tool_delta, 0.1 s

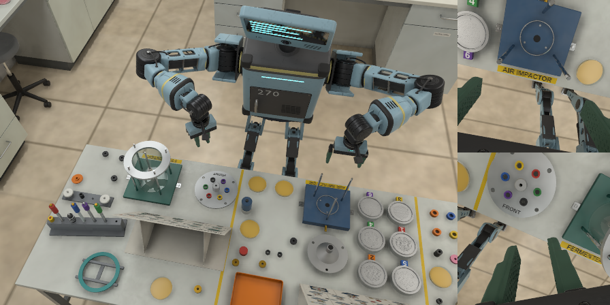R -104 1228 948, 1 100 0, -89 1 -46, 32. L 446 1223 846, 0 100 0, -98 0 18, 110. Base. Camera 1539, 0 81 59, 100 0 0

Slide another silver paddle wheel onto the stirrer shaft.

R500500500 L500501500 B500522500
